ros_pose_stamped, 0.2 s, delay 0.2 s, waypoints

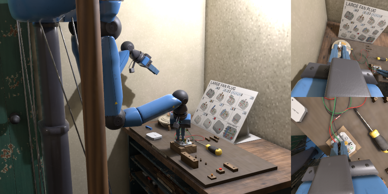R 451 -143 88, 19 28 -94, 85 -53 1, 11. L 513 250 349, 76 0 -65, 0 -100 0, 15. Base. Camera -318 -1448 638, 40 89 -23, 91 -41 -2
right_pose: {position: {x: 0.4509, y: -0.1429, z: 0.0876}, orientation: {x: -0.863, y: -0.476, z: -0.152, w: 0.081}}
right_gripper: {position: 0.0108}
left_pose: {position: {x: 0.5129, y: 0.2497, z: 0.3488}, orientation: {x: 0.908, y: 0.000, z: 0.420, w: 0.000}}
left_gripper: {position: 0.0149}
base: {forward: 0.0000, left: 0.0000, turn_left: 0.000}

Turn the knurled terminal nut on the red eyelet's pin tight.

right_pose: {position: {x: 0.4523, y: -0.1450, z: 0.0873}, orientation: {x: -0.947, y: -0.269, z: -0.169, w: 0.048}}
right_gripper: {position: 0.0067}
left_pose: {position: {x: 0.5137, y: 0.2494, z: 0.3483}, orientation: {x: 0.908, y: 0.000, z: 0.420, w: 0.000}}
base: {forward: 0.0004, left: 0.0001, turn_left: 0.000}
